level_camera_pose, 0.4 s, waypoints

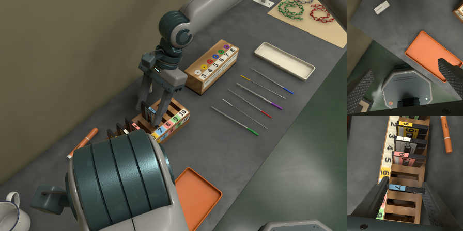R -63 653 466, -30 91 -30, -70 1 72, 63. L -38 472 84, 0 100 0, -7 0 100, 128. Camera 754, 1 82 57, 100 -1 0
R484663367470591470430501572063 L490618271500600500493500600128

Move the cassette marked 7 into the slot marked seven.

R484667366470591470430501572052 L491618271500600500493500600128
